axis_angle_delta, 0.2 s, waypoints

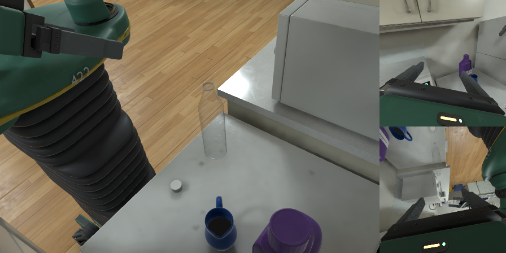R 422 -64 492, 5 80 -59, -100 3 -5, 110. L 399 370 446, 89 -42 -17, -45 -83 -34, 110. Camera 799 -276 695, -49 51 -71, 80 58 -14

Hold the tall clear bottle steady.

right position: -4.2 0.7 -7.0; rotation: -0.13 -0.06 0.99 56.9
left position: 1.8 -2.4 -11.0; rotation: -0.12 0.99 -0.11 9.1
